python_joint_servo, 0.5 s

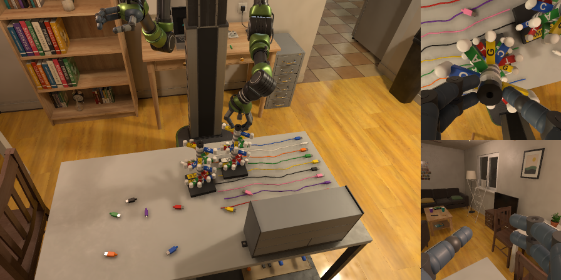R joints 28 8 141 35 -70 68, 570 -438 1456, 81 -58 -3, -57 -81 14, 44, tips 0 -31 146, 12 30 147, -12 30 146. L joints -15 43 46 39 -94 83, 662 -6 1045, 0 1 -100, -38 -92 -1, 26, tips 0 22 145, 12 -21 146, -12 -21 146. Torso joints 822. Base. Camera 1475 -298 1837, -68 15 -72, 19 98 2
right.servo_j([0.496, 0.146, 2.460, 0.603, -1.230, 1.181])
right.gripper.move(0.044)
right.move_thumb(0.000, -0.031, 0.146)
right.move_index(0.012, 0.030, 0.147)
right.move_middle(-0.012, 0.030, 0.146)
left.servo_j([-0.262, 0.750, 0.801, 0.685, -1.636, 1.455])
left.gripper.move(0.026)
left.move_thumb(0.000, 0.022, 0.145)
left.move_index(0.012, -0.021, 0.146)
left.move_middle(-0.012, -0.021, 0.146)
torso.move(0.822)
base.move(0.000, 0.000, 0.000)

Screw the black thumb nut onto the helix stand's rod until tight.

right.servo_j([0.496, 0.147, 2.458, 0.603, -1.229, 1.181])
left.servo_j([-0.317, 0.500, 1.231, 0.336, -1.113, 2.609])
left.gripper.move(0.032)
left.move_thumb(0.000, 0.025, 0.145)
left.move_index(0.012, -0.024, 0.146)
left.move_middle(-0.012, -0.024, 0.146)
